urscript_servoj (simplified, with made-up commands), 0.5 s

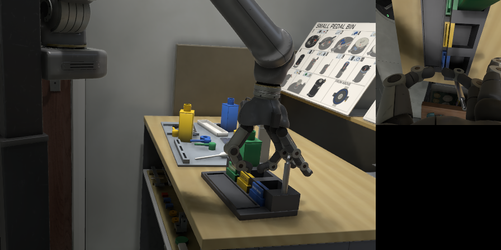R joints 82 55 17 84 -38 55 -45, 261 -586 914, -6 2 -100, 91 -40 -6, 14, tips 0 -20 158, 30 121 160, 0 17 160, -30 123 159. Torso joints 867. Base. Camera -450 -1146 1234, 64 73 -24, 76 -65 6
servoj([1.4230, 0.9559, 0.3024, 1.4666, -0.6594, 0.9556, -0.7892])
rq_move(232)
set_thumb([0.000, -0.020, 0.158])
set_index([0.030, 0.121, 0.160])
set_middle([0.000, 0.017, 0.160])
set_ring([-0.030, 0.123, 0.159])
set_torso([0.867])
set_base([0.000, 0.000, 0.0000])

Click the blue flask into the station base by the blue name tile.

servoj([1.4375, 0.9352, 0.3093, 1.4851, -0.6606, 0.9643, -0.7982])
set_index([0.030, 0.124, 0.157])
set_middle([0.000, 0.018, 0.160])
set_ring([-0.030, 0.125, 0.157])
set_torso([0.866])
set_base([0.000, 0.000, -0.0001])
